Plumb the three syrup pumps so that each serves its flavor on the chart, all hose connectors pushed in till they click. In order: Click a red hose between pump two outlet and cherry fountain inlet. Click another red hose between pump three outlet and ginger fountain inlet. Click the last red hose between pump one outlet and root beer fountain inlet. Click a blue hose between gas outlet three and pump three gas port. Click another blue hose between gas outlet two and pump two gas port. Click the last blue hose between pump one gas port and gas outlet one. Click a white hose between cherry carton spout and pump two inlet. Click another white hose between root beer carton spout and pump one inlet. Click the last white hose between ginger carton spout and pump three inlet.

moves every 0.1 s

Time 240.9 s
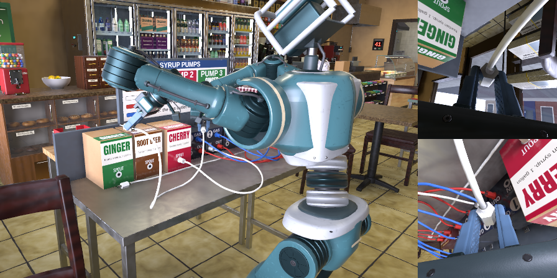C516 R497590589493583556400495496021e567522586 L436570511431572509478491403022e455516436

R507498507500482501500 L525519530500516495500
R507498507499481501500 L525520531500517494500
R506499506499481502500 L525520531500516494500
R505500505500481502500 L525520531500516494500
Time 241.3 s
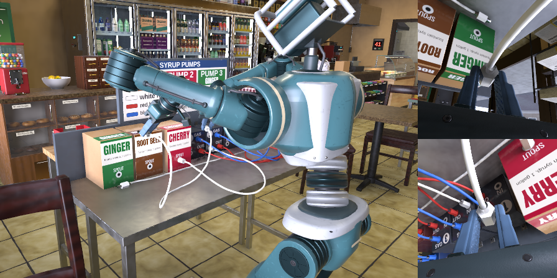C516 R500589592476583551405492468021e579521593 L447579525441577524455493411022e453518444

R504503505500481501500 L525522531500516495500e498505521
R501512507500482501500 L521529533501515495500e498508525
R498522511500484501500 L515536534501513495500e498513528
R494533514500487501500 L507543533500511496500
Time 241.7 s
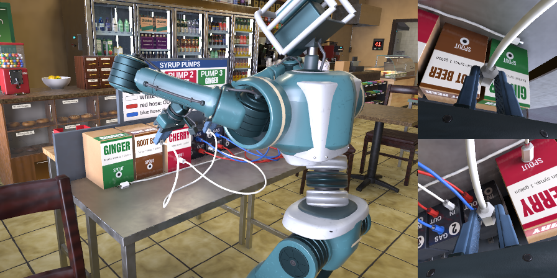C516 R501594595462582543418491444021e588524597 L456591539453581536436497423022e452521455

R490540516500490501500 L501546531500508497500
R488545517500492501500 L495548528501506498500
R487547517500494501500 L491548526501504498500
R486547518500496501500 L489546522500503499500
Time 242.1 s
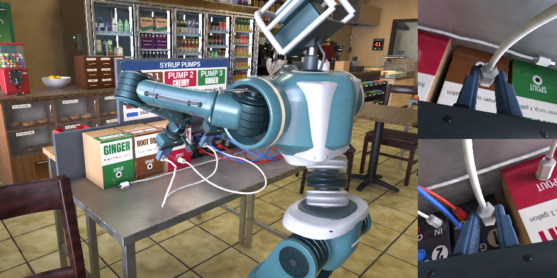C516 R496613602456582537425490434021e586536598 L455612551460582540428500430022e452533467

R484544519500497500500e482525495 L488542519
R486533516 L490531514501501500500
R490519511 L493518508
R495509506 L496507503
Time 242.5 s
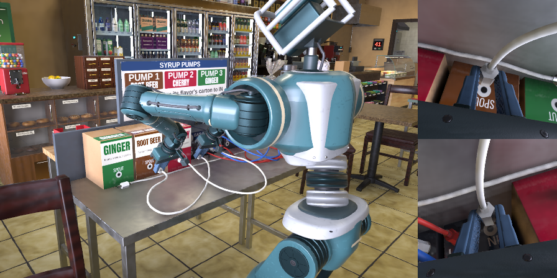C516 R490627609455582536427490432021e580545596 L451626558462582542427500432022e453541473

L499502500
hold
hold
hold
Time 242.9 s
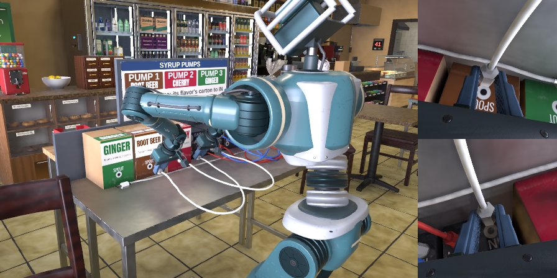C516 R490628610455582536427490432021e579545596 L451626558461582542427500432022e454542474

hold
R498498505500499500500 L496498503
R496497509500498500500 L492497505
R495498511 L491497506
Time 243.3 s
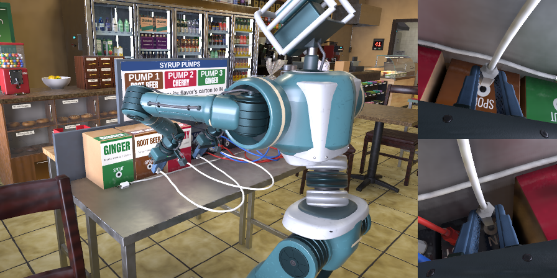C516 R488627612454582535428490431021e579545596 L448626559461582541427500432022e454542474

R495499510500499500500 L492498507
R495499507 L493498507
R495500506 L495499506
R494500506 L495500506
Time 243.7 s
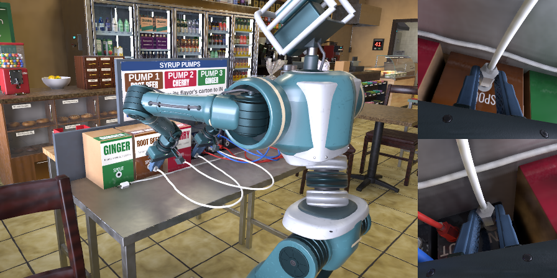C516 R486627616454582535429490431021e578545595 L446625562461582542427500432022e454542475

R494500506 L494500506
R496500504 L496500505
hold
R498500503
hold
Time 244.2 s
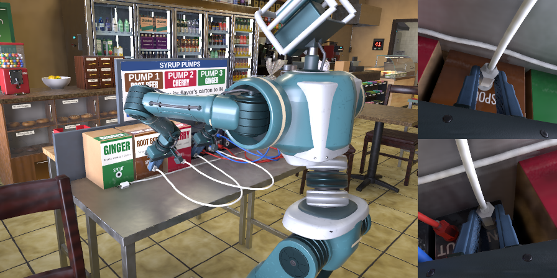C516 R485627616454582535429490431021e576546595 L445625563461583541427500431022e455542477

R497500503 L498500503
R495500506 L495500506
R492500509 L492500509
R492500509 L492500509
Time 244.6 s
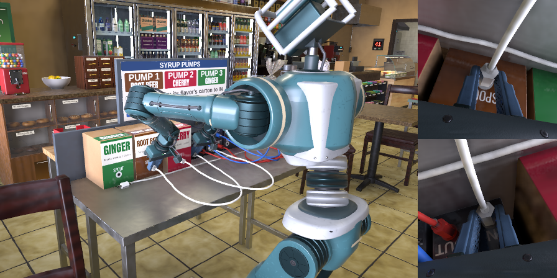C516 R484627617455582535429490431021e575546594 L444625563462583541427500431022e455542477

R492500509 L492500510
R492500509 L492500510
L494500507
R497500503 L497500504e501497502
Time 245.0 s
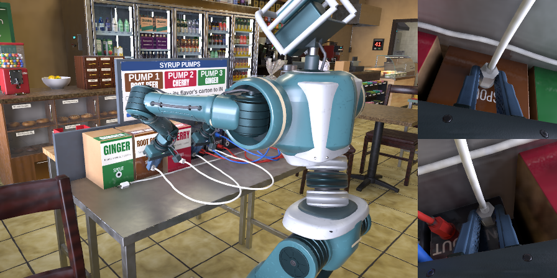C516 R483627618455582535429490431021e574547594 L443625564462583540427500432022e455542478

R499500501 L499500502
R501500500 L501500500
R502500498 L502500499
L502500498
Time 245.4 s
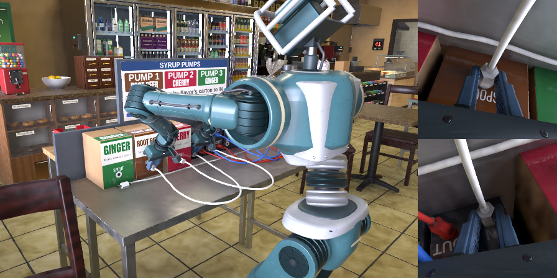C516 R483627618454582535429490431021e575546594 L443625564461582541427500432022e455541478

hold
hold
R502500498500500500514 L502500499499500500518
hold
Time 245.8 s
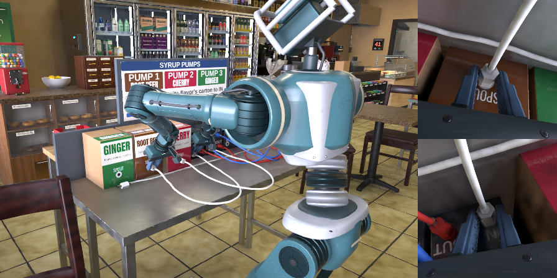C516 R484627618454582535429490430028e575546594 L443625564461582541427500432030e455541478

L501499499500500500500
hold
hold
hold
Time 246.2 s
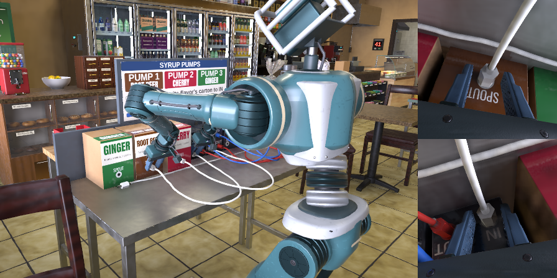C516 R484627618454582535429490430035e575546594 L443625564461582541427500432040e455541478

R502497499 L502497498500499500500
R506492496500501500500 L504490495500498500500
R512482491500503500500 L505482490501496500500
R519470486500504500500 L504477483502493500500
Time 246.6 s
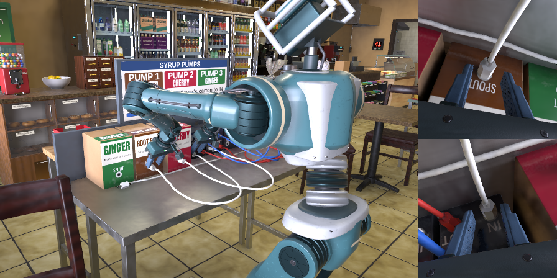C516 R487623616455582536427490432035e578543596 L445621562460582541429501429040e454539476

R520469486500508500500 L501479482503489500500
R515480492500513499500 L498488488503485499500
R511488497500516499500 L495496492503483499500
R511490498500518498500 L494499492504482499500
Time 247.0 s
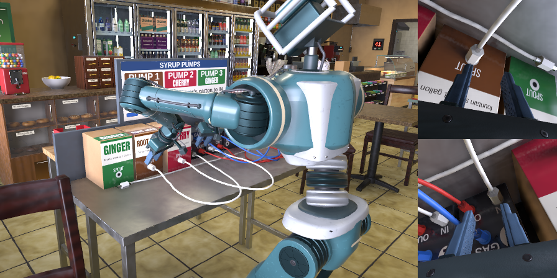C516 R494614612462582543417491445035e582536597 L444615556453581535445505416040e453536472

R513488497500518498500e493490496 L495498491504482500500
R514487496500518498500e492488495 L494497490504482500500
R515487497500518498500 L493498491504482499500
R513487496500518498500 L492499490504482499500
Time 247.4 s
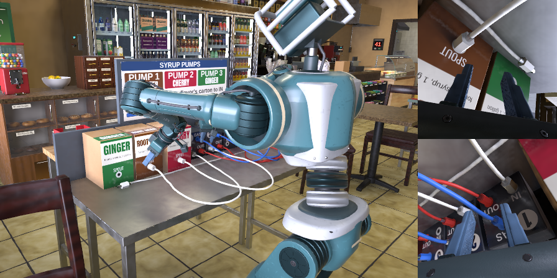C516 R500607610480583552404493473035e580532595 L441614551444579525473512404040e453538472

R513487496500518498500 L492499490504482500500
R513487497500518498500 L493499490504482500500
R513487497500518499500 L493499490504482499500
R512488497500518499500 L493500491504482499500
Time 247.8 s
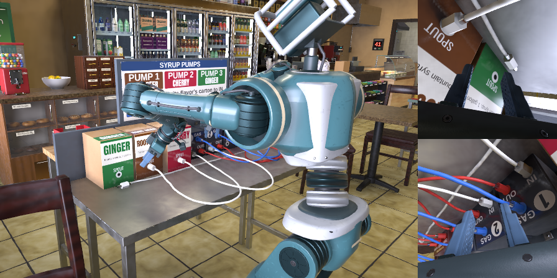C516 R506602609496583556400495500035e577529594 L438613547439578514500518402040e453539473

R511489497500518498500 L494500491504482500500
R511490497500518498500 L494501491504483500500
R511491497500518498500 L494501491504482499500
R510492497500518498500 L495501492504482499500e502501505
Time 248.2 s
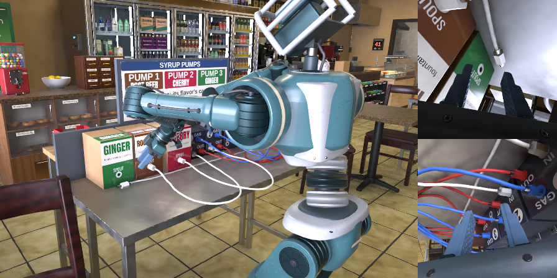C516 R510598608511583555403498524035e574527592 L436614543437578504523523406040e454541475

R512492497500517498500 L493505491504483500500
R517492495500516498500 L488513488504483500500
R517494494501514499500 L487518488503485499500
R512500496501510499500 L490516493502490499500
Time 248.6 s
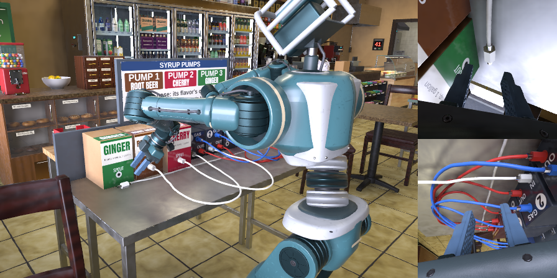C516 R517594606526582551411499546035e573526591 L431618539438578492546528416040e454545476

R507503498500506499500 L494511498501495500500
hold
hold
hold
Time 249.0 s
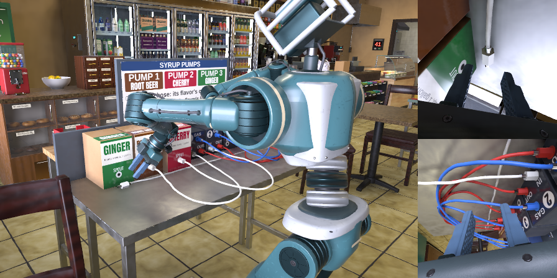C516 R518595605529582550414500551035e573527591 L430621538438578490550529418040e455546476

L495506499500500500494
L490513498500501500500
L486520498
L483522498
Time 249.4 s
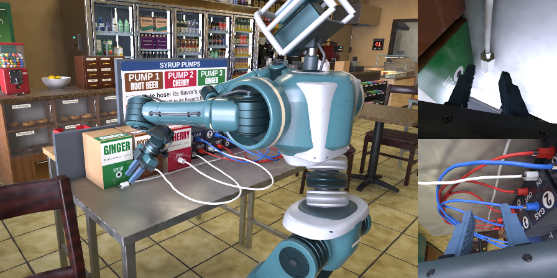C516 R518595605529582550414500551035e573527591 L426626537438578491549529418034e455549476

L486519498
L491512498
L497506498498501499500
L502503497495501497500
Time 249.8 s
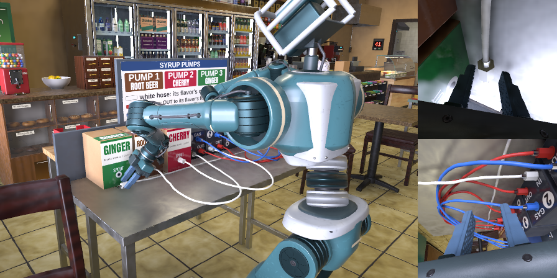C516 R518595605529582550414500551035e573527591 L422632536439578490549527417034e455552477

L506502494492500495500
L508503492489500493500
L509504491488500493500
L509503491489500493500
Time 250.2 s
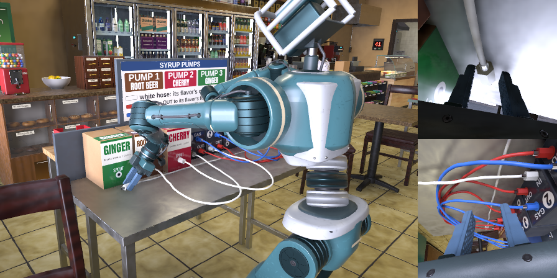C516 R518595605529582550414500551035e573527591 L425633533446581478550511414034e457553479

L507502493491500495500
L504501495494500497500
L502500498
hold
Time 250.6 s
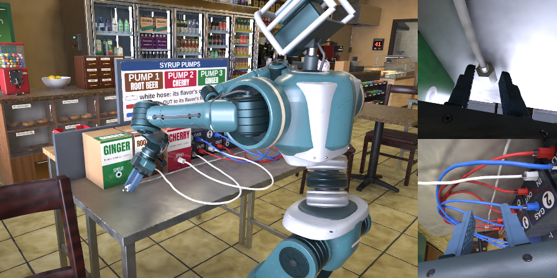C516 R518595605529582550414500551035e573527591 L427634531450582471551500414034e458553481

hold
hold
L502500501
L503500502
L503500502
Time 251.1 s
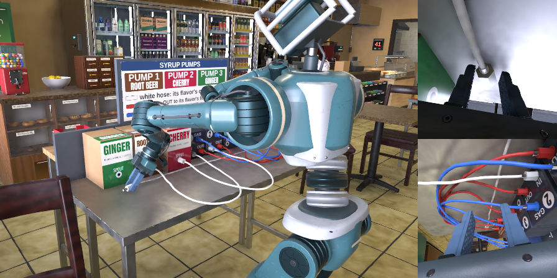C516 R518595605529582550414500551035e573527591 L428634532450582471551500414034e458553482

hold
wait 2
L500500500500500500467
hold
hold
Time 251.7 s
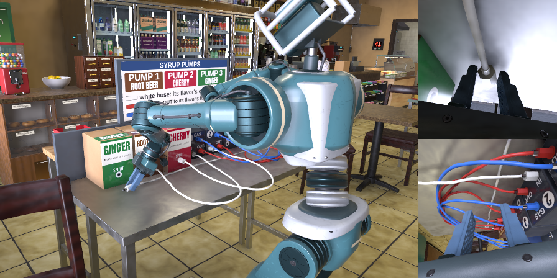C516 R518595605529582550414500551035e573527591 L428633532450582471551500414025e458553482

hold
hold
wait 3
R499500500 L500498498
R498500499 L502491495
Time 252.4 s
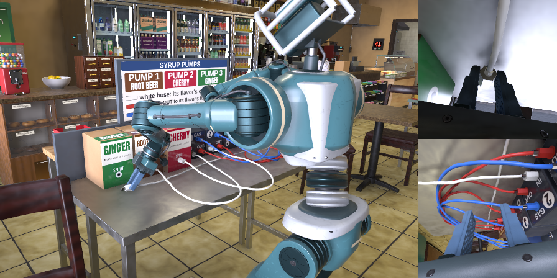C516 R518595605529582550414500551035e573527591 L428633532450582471551500414022e458553481

R497500497500501500500 L502478491499499501500
R495501495 L501463487498498502500
R493502493500501500500 L500454484497498503500
R491502491 L499451482497498503500
